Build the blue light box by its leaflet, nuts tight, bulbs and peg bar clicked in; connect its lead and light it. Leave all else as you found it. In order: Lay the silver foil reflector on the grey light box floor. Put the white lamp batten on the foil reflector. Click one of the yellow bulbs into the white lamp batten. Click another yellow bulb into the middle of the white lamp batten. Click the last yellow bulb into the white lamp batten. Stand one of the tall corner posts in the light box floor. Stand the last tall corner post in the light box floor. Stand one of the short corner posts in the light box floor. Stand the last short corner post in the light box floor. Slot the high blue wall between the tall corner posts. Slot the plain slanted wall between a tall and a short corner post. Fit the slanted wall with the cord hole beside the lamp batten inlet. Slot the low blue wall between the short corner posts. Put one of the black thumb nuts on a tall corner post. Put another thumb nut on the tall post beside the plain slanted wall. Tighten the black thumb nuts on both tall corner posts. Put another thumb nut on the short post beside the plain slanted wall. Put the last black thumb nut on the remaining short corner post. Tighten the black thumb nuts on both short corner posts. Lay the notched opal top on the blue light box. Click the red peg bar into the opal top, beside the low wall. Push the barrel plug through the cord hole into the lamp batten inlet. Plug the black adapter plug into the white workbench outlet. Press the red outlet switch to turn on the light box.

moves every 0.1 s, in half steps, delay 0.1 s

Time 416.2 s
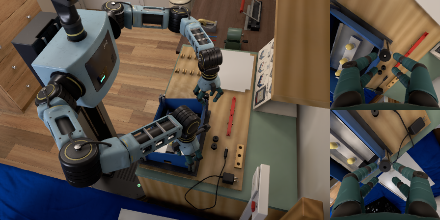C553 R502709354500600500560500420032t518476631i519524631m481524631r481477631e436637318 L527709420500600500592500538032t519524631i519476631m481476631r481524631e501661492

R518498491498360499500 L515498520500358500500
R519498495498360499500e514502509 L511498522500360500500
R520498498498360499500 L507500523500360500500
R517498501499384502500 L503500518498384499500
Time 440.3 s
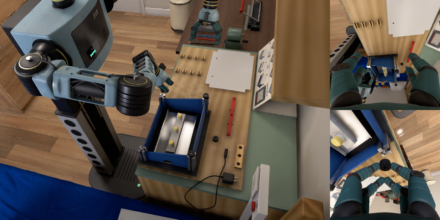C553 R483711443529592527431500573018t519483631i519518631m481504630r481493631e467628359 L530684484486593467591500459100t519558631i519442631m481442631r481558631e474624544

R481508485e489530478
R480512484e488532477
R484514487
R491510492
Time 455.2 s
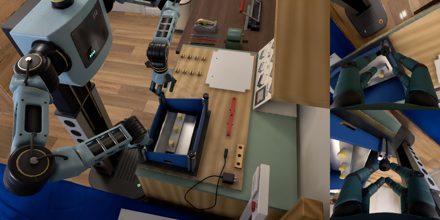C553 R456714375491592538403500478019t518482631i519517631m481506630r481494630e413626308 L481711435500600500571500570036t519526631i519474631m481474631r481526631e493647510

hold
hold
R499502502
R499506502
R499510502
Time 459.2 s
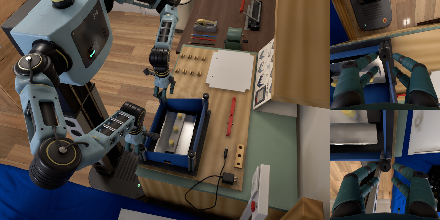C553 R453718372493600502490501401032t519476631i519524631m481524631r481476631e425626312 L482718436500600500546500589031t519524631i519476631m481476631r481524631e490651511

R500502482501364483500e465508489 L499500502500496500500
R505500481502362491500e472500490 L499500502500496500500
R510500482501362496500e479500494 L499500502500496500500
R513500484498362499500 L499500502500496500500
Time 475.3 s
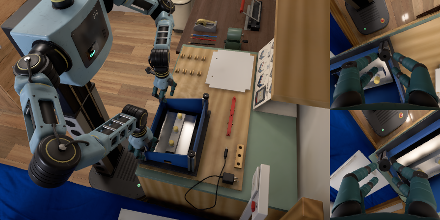C553 R461719368499600500575501566032t518475631i519524631m481524631r481476631e427624312 L482719436500600500561500579032t519524631i519476631m481476631r481524631e483660512

hold
R496498502501502498500t500505500i500495500m500495500r500505500 L497498500t499496500i500504500m500505500r500496500
R496498502501506498500 L497498500501506498500
R494498501501520498500t500505500i500495500m500495500 L494500498501520498500t500496500m500505500r500496500
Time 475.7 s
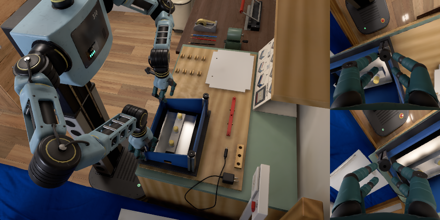C553 R461719368500600500575500567028t518478631i519522631m481522631r481478631e427624312 L481719435500600500561500580028t519522631i519478631m481478631r481522631e483660512

R494498498500540500500t500501500 L493500496500540500500t500496500i500504500m500504500r500496500
R488498496500576500500t500506498i500491497m500491497r500508497 L487500494500574500500t500499500m500504499
R481498495500610500500t500511496i500485494m500485494r500515495e475510493 L484500492500606500500t500495498i500509497m500509496r500491497
R477500497500634500500t500513495i500481492m500481492r500518493e472516493 L481498492500630500500t500490496i500515494m500515494r500485494
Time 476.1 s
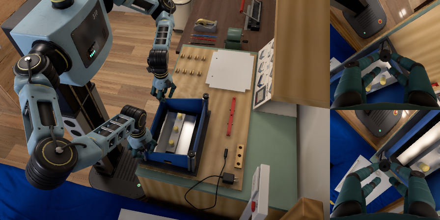C553 R460719367500600500590500544020t518481631i519517631m481515630r481485630e425625311 L480719435500600500580500560022t519519631i519481631m481484631r481517631e484660511

R474500500500644500500m500487495e472516493 L478498495500640500500t500488496i500517493m500516493r500484493
R475498505500646500500i500482493m500493497r500507497e474518494 L476498501500642500500t500488496i500518493
R477498509500648500500t500510497i500484494m500496499r500504499e477516494 L476498504500644500500t500488496m500507497r500493497
R479498514500648500500t500509497i500486495m500498499r500503499 L477498509502644501500
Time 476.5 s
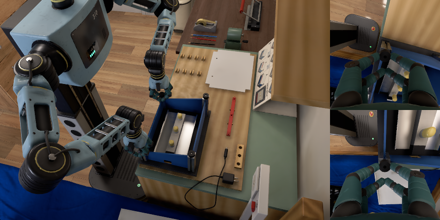C553 R456719367500600500594500465018t518483630i519517630m481505627r481493627e420628310 L477719434501600500599499486019t519518630i519483630m481494626r481507626e488655509

R480498518500648500500t500508498i500487496m500499500r500502500 L479498514502644501500
R485498521500648500500t501507498i500489496m500500501r500501500 L482498516502642501500
R489500522500648500500i500490497m500501501r500499501 L485498519500642500500e520460501
R495500525500648500500t500505499i500492498m500503501r500497501 L489498522500644500500e520458504
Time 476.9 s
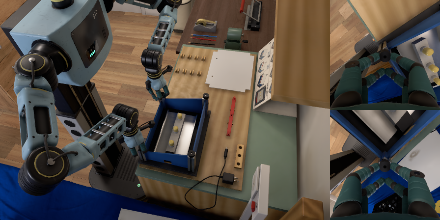C553 R453719370500600500535500406019t518482631i519517631m481507628r481493628e418631310 L474719436500600500557500418019t519517630i519482630m481495626r481507626e492650508

R500500526501648498500t500504499i500494498m500504501r500496501 L494498523500644500500e519456505
R504500524501646498500t500503499i500495498m500505501r500495501 L498498524502644501500e516458505
R509500523500646500500t500502500i500496499m500505502r500495502 L502498523502642501500t500490497m500506498r500494498e515458504
R513500519500648500500 L508498522500644500500e513456506
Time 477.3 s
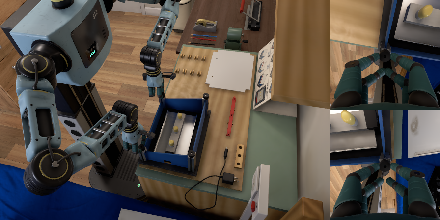C553 R454719374500600500445500417020t518482631i519518631m481512629r481488629e419637312 L473719440500600500468500405019t519517630i519482630m481494627r481507627e495641509

R517500517500648500500t500504499i500492498m500499500r500501500 L512498520500644500500e514454501
R520500511500648500500i500492498 L515498517500644500500t500491497i500516494m500504498r500496498
R521500506500648500500t500503499i500494498m500499499r500501499e506518508 L518498512501644498500t500493498i500514495m500502499r500498499
R522500502500648500500t500502499i500495498m500502500r500498500 L519498508502642501500t500494498i500512496m500501500r500499500
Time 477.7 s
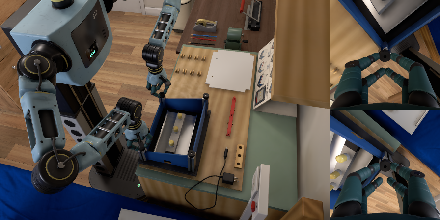C553 R456719376500600500403500476019t518483631i519518631m481512630r481488630e420640313 L475719442500600500414500450019t519517630i519482630m481494627r481507627e497636510

R521500496500648500500t500501500i500496499 L520498504502644501500i500511496m500499500r500501500
R519500492501646498500 L521500499500644500500t500495498
R517500488501646498500t500504498i500491497m500497499r500503499 L521500494500644500500t500495499i500510497m500499500r500501500
R513500484500648500500t500506498i500489497m500495499r500505499e487510500 L519498490500644500500i500511497
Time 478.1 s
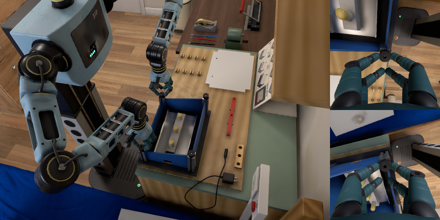C553 R460719375500600500418500557020t518482631i519518631m481513630r481486630e420643314 L479719443500600500404500529020t519518630i519482631m481493627r481508628e499629508

R510500482500648500500e486508499 L514498486501644498500t500493498i500514495m500503499r500497499
R506498479500648500500t500507498i500489496m500495498r500505498e481506498 L511498483501644498500
R502500478500640500500i500490497m500498499r500502499e480504496 L508500481500636500500i501512496m500502500r500498500
R500498484500600500500t501505499i500493498m500501501r500499501 L504500485500598500500t500494498i501510496m500499500r500501500
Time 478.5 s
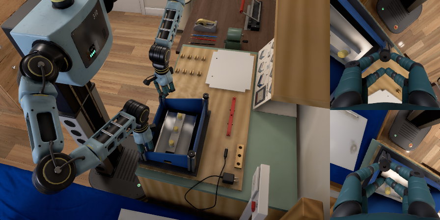C553 R462719372500600500488500599019t518482631i519517631m481508628r481491628e417644314 L482719440500600500456500590019t519518631i519482631m481494627r481508627e501623503

R499498492498556499500t501504499i500494498m500504501r500496501 Lt500495499i501509497m500498501r500502501
Rt500503500i500495499m500505502r500495502 Lt500496499i501508498m500498501r500502501
Rt500503499i500496498m500505501r500495501 Li501507498m500498501r500502501
R499500502500500500500t500502499i500497499 Li501507498
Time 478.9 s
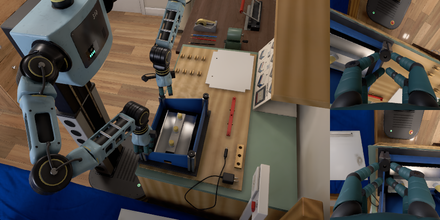C553 R462719370500600500522500598020t519482631i519518631m481511629r481488629e415645313 L482719439500600500488500599020t519518631i519482631m481492628r481509628e502621499

Rm500503501r500497501 Li501507498m500498501r500502501
R499500502500498500500t500501500i500498500m500500501r500500501 Lt500498499i500503499m500499500r500501500
R499500502500496500500t500500501i500499500m500498500r500502500 L499500502500498500500t500499500i500500501m500501500r500499500
R497500503500486500500t500498500i500502500m500500499r500500499 L499500504500488500500t500502500i500498500m500499500r500501500
R498500506500472500500t500496500i500504500m500503500r500497500 L498500506500472500500t500504500i500496500m500496500r500504500
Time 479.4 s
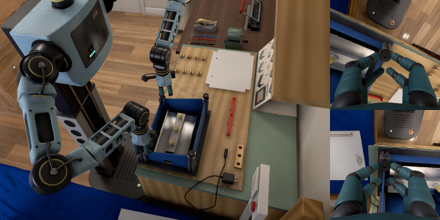C553 R462719371500600500521500598021t519481631i519518631m481513630r481486630e415645313 L482719439500600500487500599021t519519631i519482631m481491629r481511629e502621499

R498500512500442500500t500494499i500506499m500508500r500492500 L497500510500444500500t500506500i500494500m500489501r500509501
R497498516500406500500t500496500i500505500m500509501r500492501 L493498515500408500500t500504500i500496500m500489502r500510502
R495498522500376500500i500503500m500507501r500494501 L488498518500380500500t500501500m500490502r500509502e492524532
R491500524500360500500i500501500r500496501 L484500520500364500500e491526534
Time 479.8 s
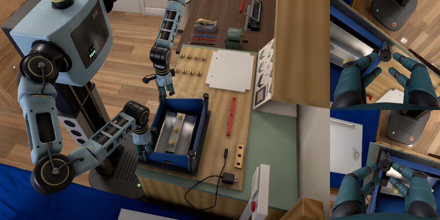C553 R462719372500600500484500599032t519476631i519524631m481520630r481479630e417645314 L482719440500600500453500588032t519524631i519476631m481481630r481519630e501624503

R485500521500354500500m500503500 L482500516498360499500
R482500519500354500500m500502500 L479500514498358499500m500498500r500502500
R479500514500352500500t500501500e515484497 L478500508500358500500
R477500509500352500500e511482496 L476500504500356500500m500499500
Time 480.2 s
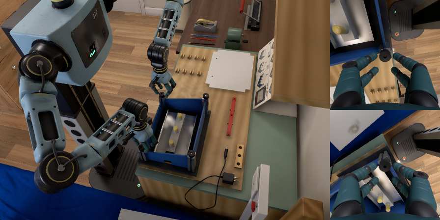C553 R460719375500600500423500563033t519475631i519524631m481524631r481477631e419643314 L479719443500600500407500537032t519524631i519476631m481477631r481523631e500627507

R476500504500352500500e508478494 L476500498500356500500
R476500498500354500500e502478494 L477500494500356500500
R475498495500354500500e499476492 L478500489501358498500
R478498489500352500500e495476491 L480500486501358498500
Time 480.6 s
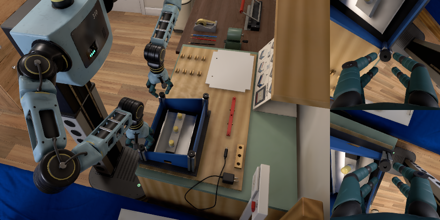C553 R457719376500600500401500484032t519476631i519524631m481524631r481477631e420640313 L476719443500600500410500457032t519524631i519476631m481476631r481524631e497634510

R480498486500352500500e493476489 L485500483500358497500
R483500483500352500500e493474489 L490500481498356499500
R487500481500352500500 L494500479498356499500
R492500478500352500500 L496500479498356499500
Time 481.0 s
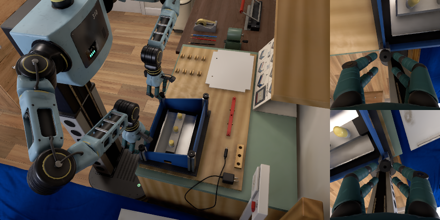C553 R454719374500600500447500415032t519476631i519524631m481524631r481477631e419636312 L473719440500600501469501405032t519524631i519476631m481476631r481524631e495641509

R498498477500352500500 L502500478500358500500
R503498477500352500500 L506500479498358499500e485534493
R508498478500352500500 L511500483498356499500
R512500482500352500500e511474499 L514500486498356499500
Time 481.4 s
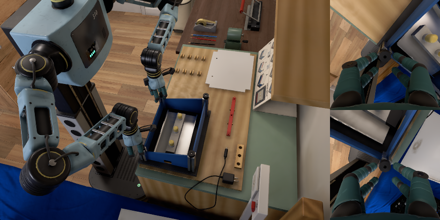C553 R453719370500600500528500404032t519476631i519524631m481524631r481477631e418632310 L474719436500600500549500413032t519524631i519476631m481476631r481524631e493648508

R516500487500352500500 L518500491500356500500
R519500490500352500500 L521500494500358500500
R521498494500354500500 L521500499500358500500
R523498498500354500500 L520500504500358500500
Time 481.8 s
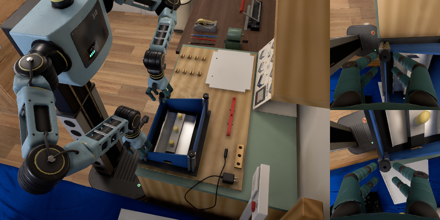C553 R456719367500600500591500458032t519476631i519524631m481524631r481477631e420628310 L477719434500600500597500477032t519524631i519476631m481476631r481524631e489654509

R520498504500352500500e540476512 L519498508500358497500
R521498509498352499500 L518500512500358497500
R516498508498378499500 L513500513500382497500
R509498508500422500500 L508500509500424500500
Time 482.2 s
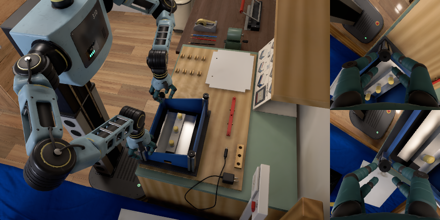C553 R459719367500600500592500540032t519476631i519524631m481524631r481477631e425625311 L480719435500600500584500555032t519524631i519476631m481476631r481524631e485659511

hold
hold
hold
hold
